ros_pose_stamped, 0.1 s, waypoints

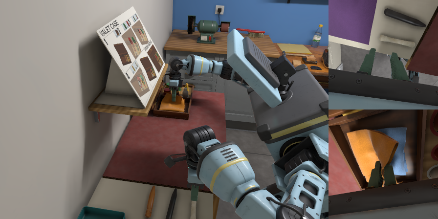R 576 -427 67, -1 16 -99, 0 -99 -16, 6. L 416 321 152, -1 1 -100, 1 -100 -1, 34. Base. Camera 430 918 818, 13 -84 -52, -99 -16 2
right_pose: {position: {x: 0.5756, y: -0.4273, z: 0.0673}, orientation: {x: -0.997, y: 0.000, z: 0.004, w: 0.082}}
right_gripper: {position: 0.0065}
left_pose: {position: {x: 0.4159, y: 0.3205, z: 0.1523}, orientation: {x: -1.000, y: -0.003, z: 0.005, w: 0.006}}
left_gripper: {position: 0.0339}
base: {forward: 0.0000, left: 0.0000, turn_left: 0.000}

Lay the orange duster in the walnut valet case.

right_pose: {position: {x: 0.5750, y: -0.4399, z: 0.0573}, orientation: {x: -0.998, y: 0.000, z: 0.004, w: 0.069}}
right_gripper: {position: 0.0042}
left_pose: {position: {x: 0.4161, y: 0.3204, z: 0.1519}, orientation: {x: -1.000, y: 0.000, z: 0.005, w: 0.006}}
base: {forward: -0.0005, left: -0.0002, turn_left: 0.000}
